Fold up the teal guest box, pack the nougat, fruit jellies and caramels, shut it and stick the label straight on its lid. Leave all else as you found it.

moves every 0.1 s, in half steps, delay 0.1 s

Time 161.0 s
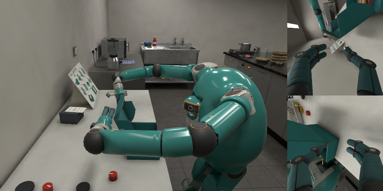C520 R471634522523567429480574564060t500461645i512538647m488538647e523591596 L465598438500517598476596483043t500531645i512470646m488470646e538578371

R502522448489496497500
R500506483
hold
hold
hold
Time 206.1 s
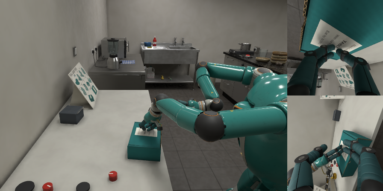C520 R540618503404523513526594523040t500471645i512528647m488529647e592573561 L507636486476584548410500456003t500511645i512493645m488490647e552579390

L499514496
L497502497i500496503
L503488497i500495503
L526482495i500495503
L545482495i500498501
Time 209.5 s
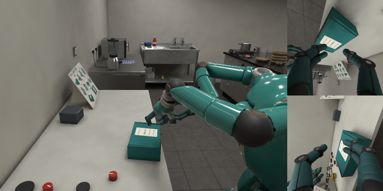C520 R540618503404523513526594523040t500471645i512528647m488529647e592573561 L516610454477585547410500456040t500529645i512471647m488472647e567564361

hold
hold
hold
hold
hold
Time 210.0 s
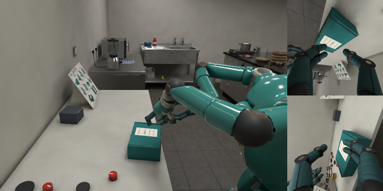C520 R540619503404523513526594523040t500471645i512528647m488529647e592573561 L516610454477585547410500456040t500529645i512471647m488472647e567564361

done
